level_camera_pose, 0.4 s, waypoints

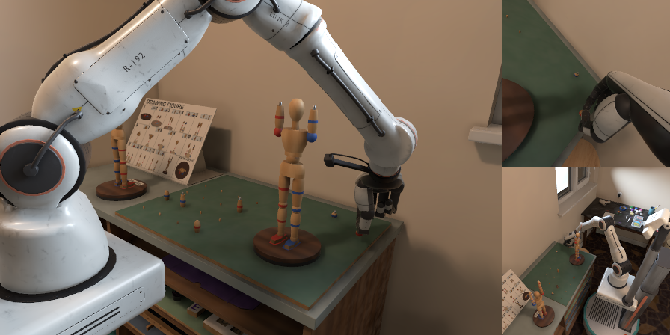R 290 393 805, 0 100 1, 28 -1 96, 0, tips 24 55 155, 27 75 157, 9 61 101, -14 57 90, -30 55 81. Base. Camera 435, 1 29 96, 100 -4 0
R572598451500600501528499596000t500500500i500500500m500500500r500500500l500500500 B500500500

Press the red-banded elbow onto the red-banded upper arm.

R572595451499600501528499596000t501505498i501496498m500500493r500501493l500502495
